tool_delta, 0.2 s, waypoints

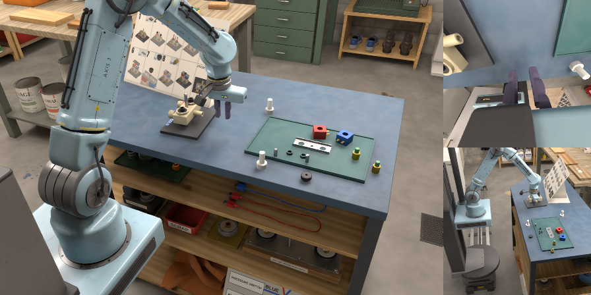R -24 576 952, 0 100 -1, 93 0 -36, 19. Base. Camera 675, -2 59 81, 100 3 0

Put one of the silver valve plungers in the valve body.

R491551506500500500500
